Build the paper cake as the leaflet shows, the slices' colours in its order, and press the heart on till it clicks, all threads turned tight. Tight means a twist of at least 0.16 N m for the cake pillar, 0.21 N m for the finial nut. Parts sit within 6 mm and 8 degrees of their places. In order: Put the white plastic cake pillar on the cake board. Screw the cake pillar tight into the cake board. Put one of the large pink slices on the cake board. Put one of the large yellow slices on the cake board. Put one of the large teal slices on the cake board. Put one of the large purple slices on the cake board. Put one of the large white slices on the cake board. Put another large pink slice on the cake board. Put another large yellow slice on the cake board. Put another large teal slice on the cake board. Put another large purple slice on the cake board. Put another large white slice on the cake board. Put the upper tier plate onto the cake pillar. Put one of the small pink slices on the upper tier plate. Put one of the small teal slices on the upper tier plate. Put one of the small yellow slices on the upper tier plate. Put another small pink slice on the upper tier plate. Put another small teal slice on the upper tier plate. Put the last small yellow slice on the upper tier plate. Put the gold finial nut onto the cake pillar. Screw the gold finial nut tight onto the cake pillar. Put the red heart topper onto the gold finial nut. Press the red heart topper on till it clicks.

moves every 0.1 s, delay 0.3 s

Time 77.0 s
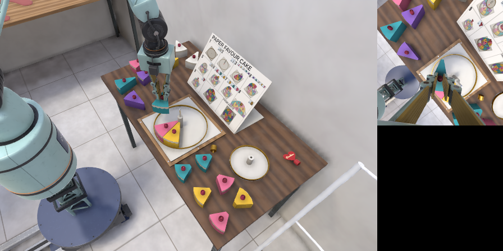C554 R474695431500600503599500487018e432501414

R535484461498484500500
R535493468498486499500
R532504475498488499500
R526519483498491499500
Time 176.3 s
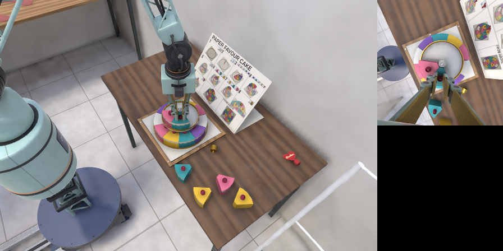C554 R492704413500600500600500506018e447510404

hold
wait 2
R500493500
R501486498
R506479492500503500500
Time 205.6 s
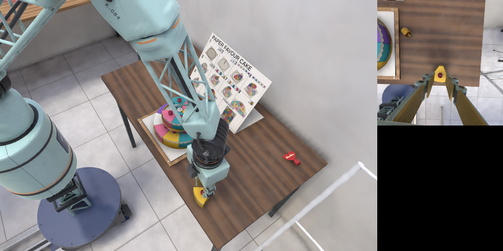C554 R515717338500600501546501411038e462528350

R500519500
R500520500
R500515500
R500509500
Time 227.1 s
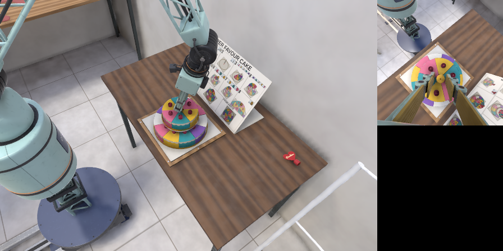C554 R492700424482598510522494597038e451514404

R500503502497489492500
R500501501498494495462
hold
hold
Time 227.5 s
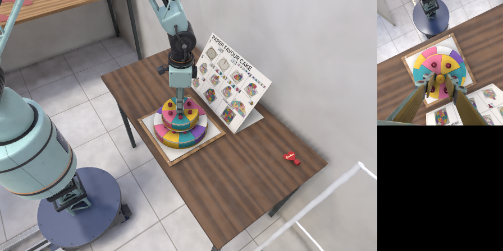C554 R492702425498600501496499600038e445510411

hold
hold
hold
hold
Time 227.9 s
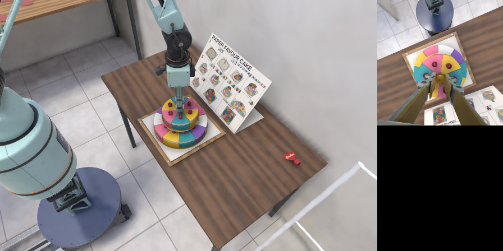C554 R492702425500600500494500600026e444510411

hold
R500501500500508500500
R500501500500518500500
R500501500500529500500
R500501500500537500500
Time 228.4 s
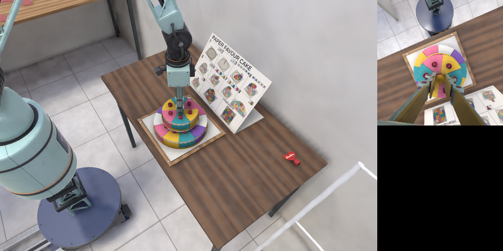C554 R492702425500600500499500600026e444510411

R500501500500541500500
R500501500500542500500
R500501500500542500500
R500501500500541500500
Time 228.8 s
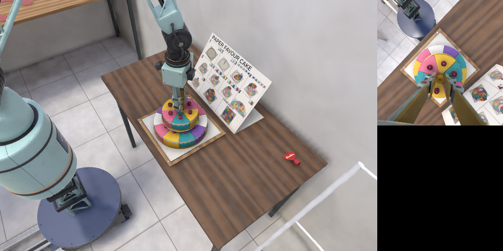C554 R492702425500600500547500588026e444510412

R500501500500541500500
R500501500500541500500
R500501500501541500500
R500501500501541500500
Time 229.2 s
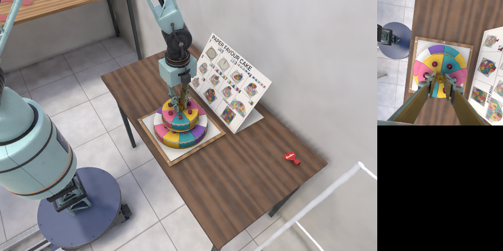C554 R491702425500600500590500544026e444510412

R500501500500542500500
R500501500500542500500
R500501500500541500500
R501501500500541500500
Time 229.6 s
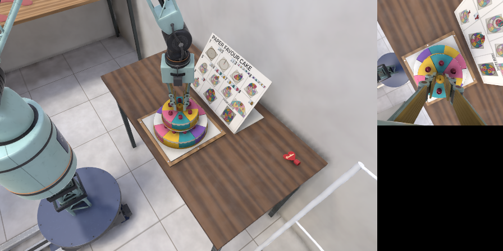C554 R491702425500600500599500484026e444510411

R501501500500541500500
R500501500500541500500
R500500500500541500500
R501500500500542500500
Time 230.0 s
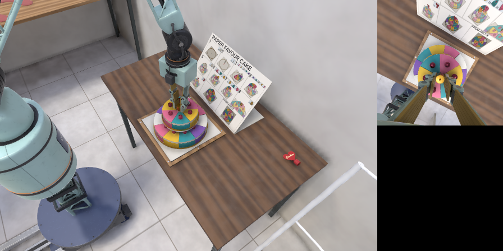C554 R491702425500600500571500430026e444510412

R501500500500542500500
R500500500500541500500
R500500500500541500500
R501500500500541500500
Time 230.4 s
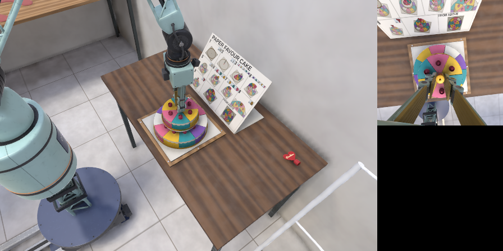C554 R491702425500600500517500402026e445510412

R501500500500542500500
R500500500500542499500
R500500500500541499500
R501500500500541500500
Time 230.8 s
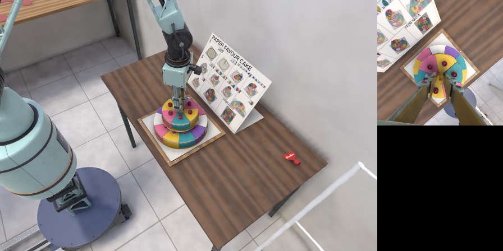C554 R491702425500600500457500410026e445510412

R501500500500541500500
R500500500500541500500
R500500500500542499500
R501500499500542500500
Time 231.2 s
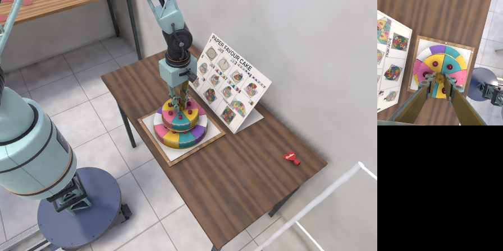C554 R491702426500600500413500451026e445510412

R500500500500541500500
R500500500500541500500
R500500500500541499500
R500500499500541500500
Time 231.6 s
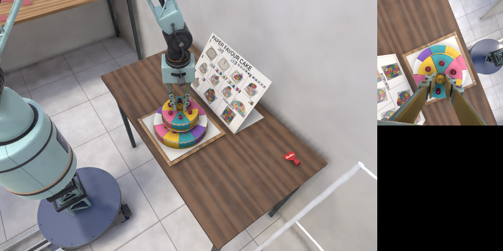C554 R492702425499600500401499511026e445510412

R500500500500541500500
R500500500500539500500
R500500500500530499500
R500500500500520500500
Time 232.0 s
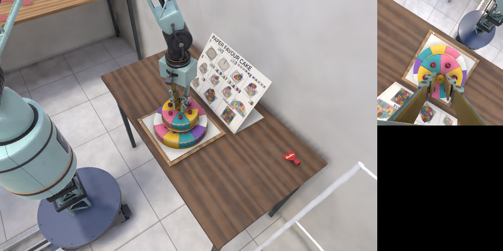C554 R492702425500600500425500566026e445510411

R500500500500510500500
hold
hold
R500500500500500500510
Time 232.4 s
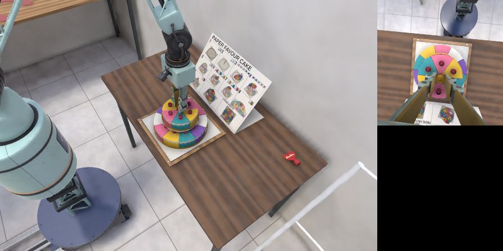C554 R492702425500600500450500587026e445510411

hold
hold
hold
hold
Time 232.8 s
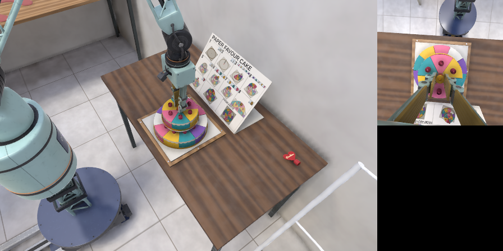C554 R492702425500600500450500587026e445510411

hold
R500500500500499500500
R500500500500492500500
R500500500500483500500
R500500500500472500500
R500500500500463500500
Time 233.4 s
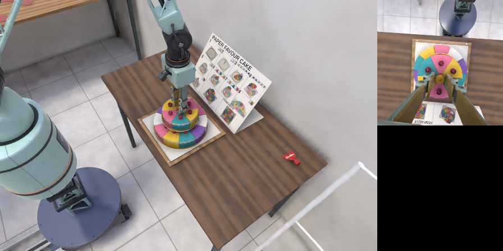C554 R491702425500600500449500586036e445510411

R500500500500459500500
R500500500500459500500
R500500500500459500500
R500500500500459500500
